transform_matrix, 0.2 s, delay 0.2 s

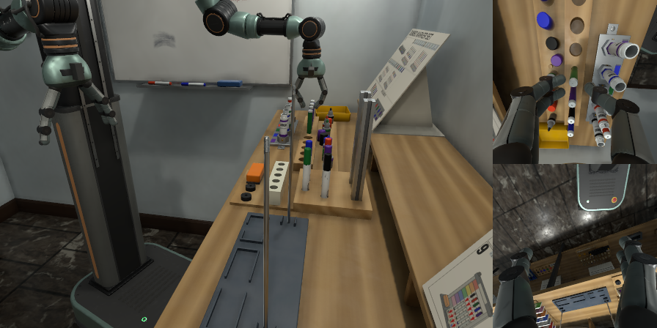R 243 -241 998, 0 0 -100, 0 100 0, 126, tips 0 -75 146, 12 74 147, -12 74 147. L 491 429 933, 3 1 -100, -95 -33 -3, 28, tips 0 23 146, 12 -22 147, -12 -22 147. Base. Camera 895 -613 1201, -49 77 -41, 85 53 -2
right matrix: -1.000 0.000 -0.002 0.243 0.000 1.000 -0.002 -0.241 0.002 -0.002 -1.000 0.998; gripper: 0.126; thumb: 0.000 -0.075 0.146; index: 0.012 0.074 0.147; middle: -0.012 0.074 0.147
left matrix: 0.325 -0.945 0.028 0.491 -0.946 -0.325 0.009 0.429 0.001 -0.029 -1.000 0.933; gripper: 0.028; thumb: 0.000 0.023 0.146; index: 0.012 -0.022 0.147; middle: -0.012 -0.022 0.147
base: 0.000 0.000 0.000

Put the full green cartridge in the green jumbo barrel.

right matrix: -1.000 0.000 -0.002 0.243 0.000 1.000 -0.001 -0.241 0.002 -0.001 -1.000 0.998
left matrix: 0.325 -0.945 0.029 0.491 -0.946 -0.325 0.009 0.430 0.001 -0.030 -1.000 0.918; gripper: 0.019; thumb: 0.000 0.018 0.146; index: 0.012 -0.017 0.147; middle: -0.012 -0.016 0.147
